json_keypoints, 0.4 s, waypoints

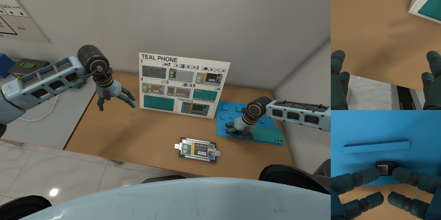R 322 -393 7, -16 6 -99, -36 -93 0, 14, tips 19 -15 109, 19 16 109, -19 10 107, -19 -11 107. L 462 160 189, 0 0 -100, 0 -100 0, 112, tips 19 66 131, 19 -66 131, -19 -66 131, -19 66 131. Base. Camera 121 -9 665, 51 -6 -86, -11 -99 0
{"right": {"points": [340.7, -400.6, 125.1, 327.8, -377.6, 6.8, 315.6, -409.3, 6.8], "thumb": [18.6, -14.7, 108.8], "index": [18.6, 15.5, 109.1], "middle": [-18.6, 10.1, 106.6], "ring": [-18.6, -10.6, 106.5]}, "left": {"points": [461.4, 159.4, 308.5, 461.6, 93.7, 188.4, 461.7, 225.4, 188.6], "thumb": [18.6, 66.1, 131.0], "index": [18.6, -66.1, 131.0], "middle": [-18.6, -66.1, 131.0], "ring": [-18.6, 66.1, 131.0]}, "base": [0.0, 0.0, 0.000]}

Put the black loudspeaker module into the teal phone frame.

{"right": {"points": [340.8, -400.0, 146.5, 325.3, -383.5, 28.2, 318.1, -402.2, 28.2], "thumb": [18.6, -11.8, 107.8], "index": [18.6, 12.5, 107.1], "middle": [-18.6, 12.1, 107.6], "ring": [-18.6, -12.6, 107.5]}, "left": {"points": [461.1, 159.7, 308.7, 461.4, 94.0, 188.6, 461.5, 225.7, 188.7]}, "base": [-0.3, -0.2, 0.000]}
